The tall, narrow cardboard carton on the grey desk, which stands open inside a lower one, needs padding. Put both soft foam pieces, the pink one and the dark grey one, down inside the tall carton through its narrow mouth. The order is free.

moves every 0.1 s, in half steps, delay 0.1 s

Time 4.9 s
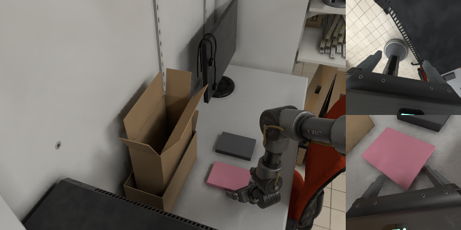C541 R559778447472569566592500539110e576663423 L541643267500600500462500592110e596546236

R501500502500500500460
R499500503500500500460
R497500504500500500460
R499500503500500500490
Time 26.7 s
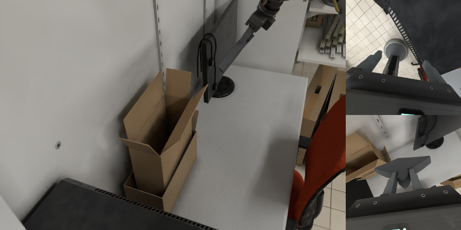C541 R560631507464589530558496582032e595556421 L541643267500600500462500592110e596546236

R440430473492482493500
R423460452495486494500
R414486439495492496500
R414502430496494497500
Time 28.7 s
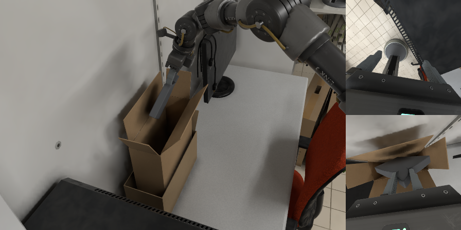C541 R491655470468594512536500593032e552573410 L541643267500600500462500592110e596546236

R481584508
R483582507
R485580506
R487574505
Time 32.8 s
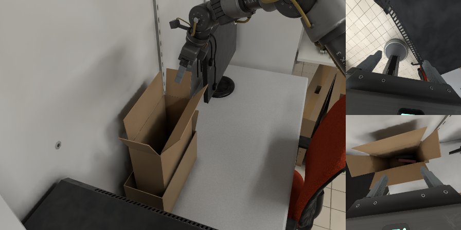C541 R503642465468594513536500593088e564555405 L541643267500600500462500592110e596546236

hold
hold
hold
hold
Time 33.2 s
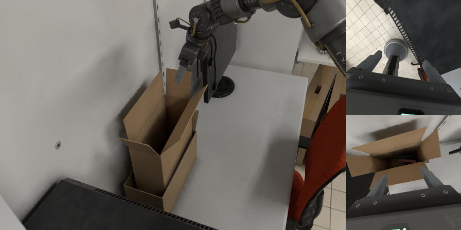C541 R503642465468594513536500593088e564555405 L541643267500600500462500592110e596546235

hold
hold
hold
hold
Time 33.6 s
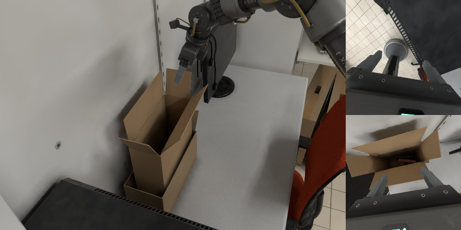C541 R503642465468594513536500593088e564555405 L541643267500600500462500592110e596546235

hold
hold
hold
hold
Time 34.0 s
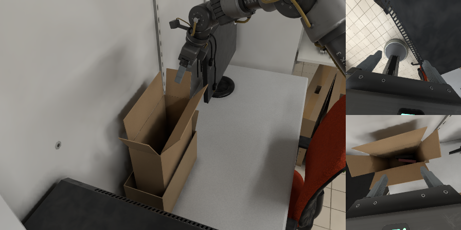C541 R503642465468594513536500593088e564555405 L541643267500600500462500592110e596546235

done
